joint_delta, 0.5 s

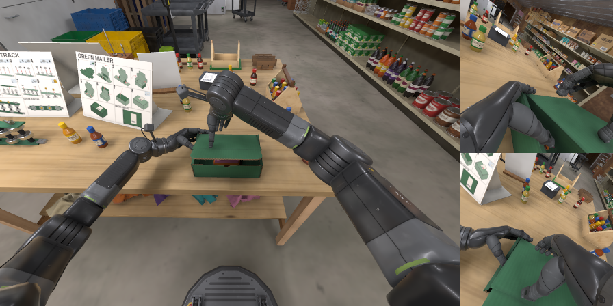R joints 74 7 -63 84 44 -91 69, 536 62 982, -14 19 -97, 99 -1 -14, 83, tips 14 -6 123, 21 92 125, 4 92 126, -12 93 122, -28 94 107. L joints 38 34 -36 75 114 -42 8, 567 103 913, -13 -95 -27, -99 14 1, 96, tips 19 10 123, 21 -106 124, 4 -106 125, -12 -107 122, -28 -105 102. Torso joints 293. Base. Head 0 46. Camera 92 1 1382, 67 0 -75, 0 -100 0

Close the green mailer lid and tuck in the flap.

R512507502542518465527491t500510501i500500500m500500500r500499500l500500500 L497499503499502499492500t494497500i500500500m500500501l500500500 T499 B500500500
